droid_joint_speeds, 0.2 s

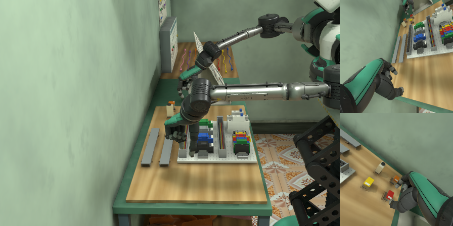R joints 94 60 -97 102 56 -55 54, 585 -249 84, 0 0 -100, 100 0 0, 23, tips 15 20 124, 15 73 125, 6 43 75, -10 40 66, -22 39 60. L joints 105 68 -101 74 126 -65 -60, 562 378 150, 1 -1 -100, -54 84 -1, 26, tips 14 -19 124, 15 -75 126, 7 -43 75, -10 -40 66, -21 -39 60. Torso joints 232. Base. Camera 501 1376 664, 9 -92 -38, -100 -8 -5

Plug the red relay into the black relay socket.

[0.00, 0.00, 0.00, 0.00, 0.00, 0.00, 0.00, 0.76, 0.000, 0.000, 0.000, 0.000, 0.000, 0.000, 0.000, 0.000, 0.000, 0.000, 0.000, 0.000, 0.000, 0.000, 0.000, 0.00, 0.00, 0.00, 0.00, 0.00, 0.00, 0.00, 0.42, 0.002, 0.090, 0.003, 0.023, -0.083, 0.003, -0.008, -0.107, 0.169, 0.000, 0.000, 0.000, 0.000, 0.000, 0.000, 0.000, 0.000, 0.000, 0.00]
